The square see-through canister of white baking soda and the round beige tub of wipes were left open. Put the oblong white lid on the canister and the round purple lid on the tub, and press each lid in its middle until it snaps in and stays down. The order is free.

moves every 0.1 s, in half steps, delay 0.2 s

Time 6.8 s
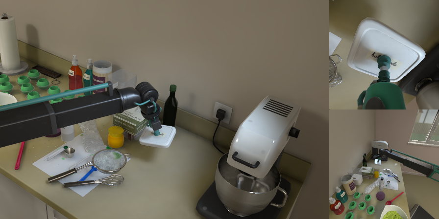C532 R510703529530594517586466538000e472658510

R466458556496466485500
R465458561492464490500
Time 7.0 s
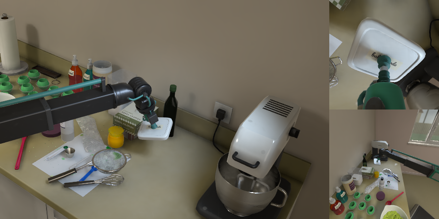C532 R507699534536591521578458546000e467656512

R465460561489466493500
R465462561489466493500
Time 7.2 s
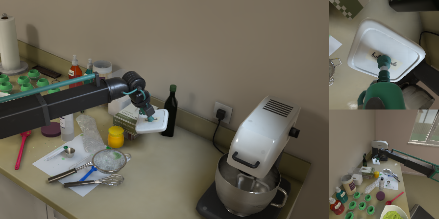C532 R503694540538589524569456557000e463652517

R464462563489464493500
R464464565489464493500
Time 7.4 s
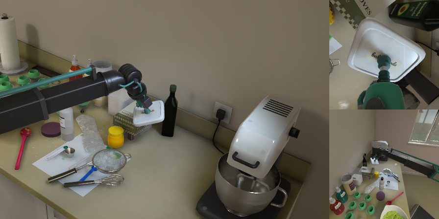C532 R499690547537590525561457567000e460649522

R465468568489464493500
R465468568492464492500
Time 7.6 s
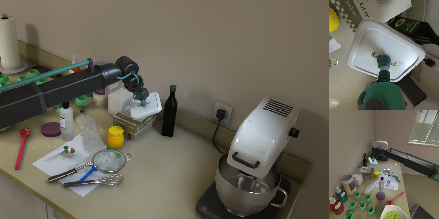C532 R496686553536590526550458576000e458645528

R468470566492466492500
R467472568489466493500
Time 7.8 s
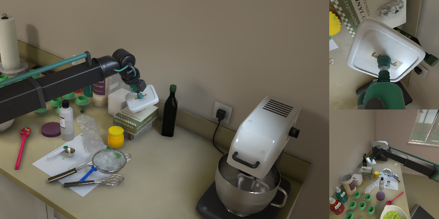C532 R492683561535590527539460583000e455642534

R470478567486466497500
R469480569483466502500
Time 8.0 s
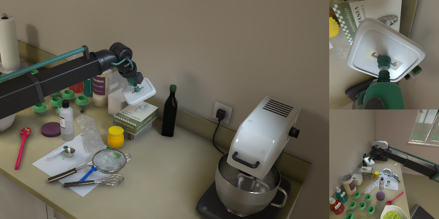C532 R488680568534590529527462588000e453640540

R472484563482470508500
R475488562478472513500
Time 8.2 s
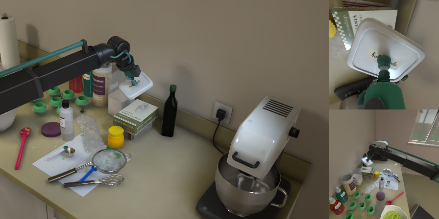C532 R485678575531591528515466593000e452637547

R475494562478474515500
R474498564477476517500
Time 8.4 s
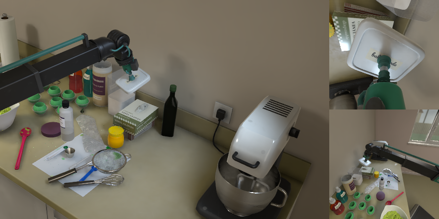C532 R482676581525594524506473596000e452635555

R473506568477478519500
R474512572476480521500
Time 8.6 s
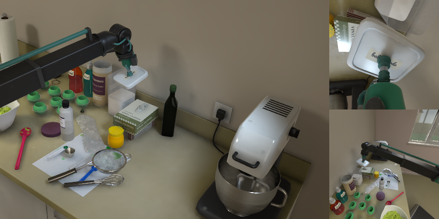C532 R479676588518597518498482598000e454633564

R473522576477484519500
R474526572482488516500
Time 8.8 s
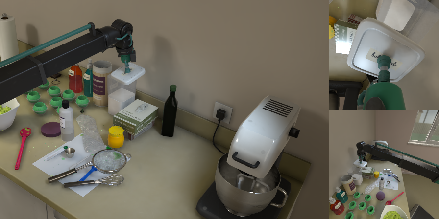C532 R477676595510599511491490599000e455633575

R481524555489494512500
R488518532
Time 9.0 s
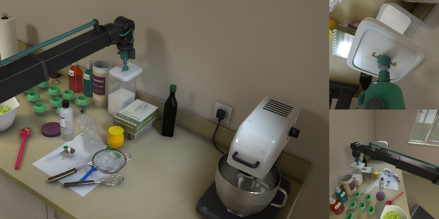C532 R474679603503600503486497599000e456635586

R494510515
hold
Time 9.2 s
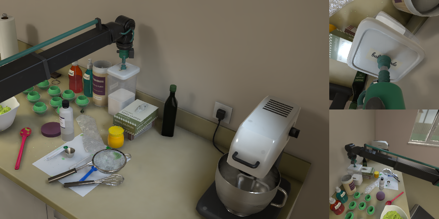C532 R472681608499600500485500599000e456637590

hold
hold
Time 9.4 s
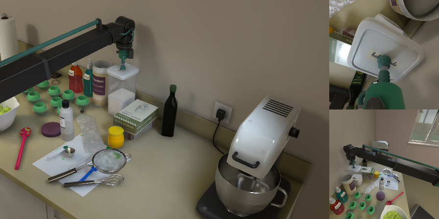C532 R472682609499600500485500599000e456637591

R500506498
R500514498499500498500
R500518500
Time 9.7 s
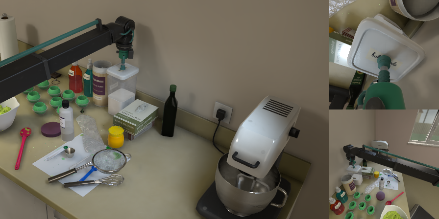C532 R472682609499600500485499599000e456638591

R500516502500500500500
R500516500
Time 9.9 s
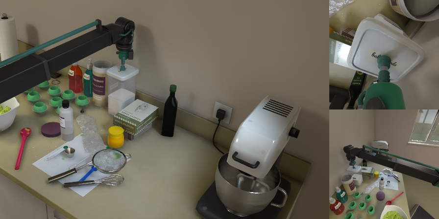C532 R472684609500600500485500599000e455639591

R500516498
R500516500
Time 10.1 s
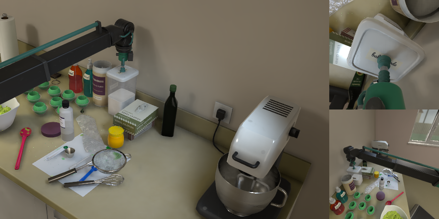C532 R472686609500600500485500599000e456641591

R500518500
R500524500
